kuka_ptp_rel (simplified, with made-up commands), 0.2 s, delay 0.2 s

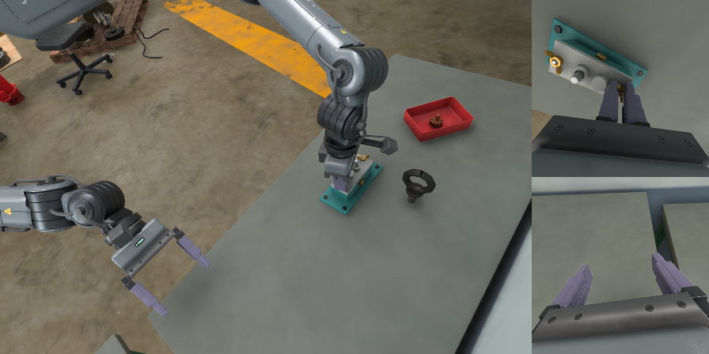R joints 12 49 -53 110 13 -49 -132, 524 -244 954, 79 0 -62, 10 -99 12, 94. L joints 62 3 -68 21 -69 -27 -64, 603 146 873, 1 0 -100, 31 -95 0, 13. Torso joints 561. Base. Camera 818 -193 1456, -51 34 -79, 73 65 -20

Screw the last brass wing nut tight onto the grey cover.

L: PTP_REL {A1 1.34, A2 -0.92, A3 -6.15, A4 -0.99, A5 0.19, A6 5.63, A7 -21.31}
L: GRIP(10.0)
